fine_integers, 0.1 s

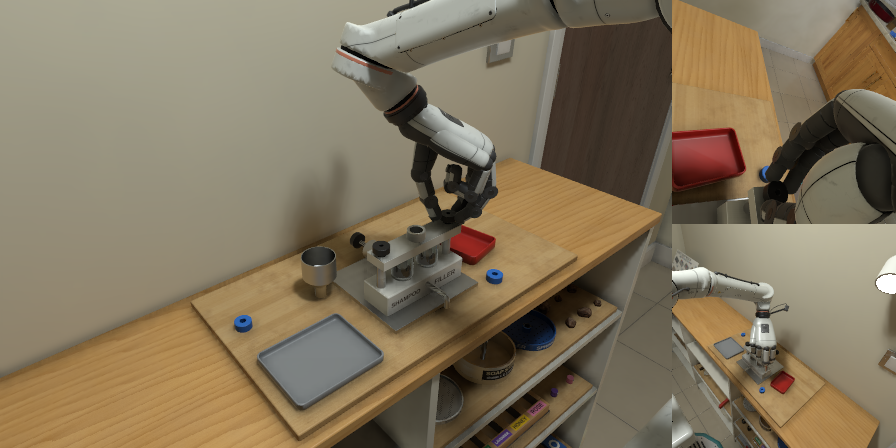R 557 -66 149, 0 0 -100, -55 -83 0, 17, tips 22 46 176, 33 84 178, 8 84 178, -14 58 81, -31 59 73. Base. Camera 63 507 577, 70 -49 -52, -59 -81 -4
55740,-6551,14878,-30043,9073,26,1686,2179,4588,17622,3328,8407,17754,848,8402,17750,-1383,5843,8091,-3097,5875,7311,0,0,0

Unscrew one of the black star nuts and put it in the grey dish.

55681,-6622,14809,-31401,2106,-29,216,2259,6363,17117,3174,7654,17490,835,7643,17457,-1487,6021,8018,-3049,5869,7292,-1,1,1
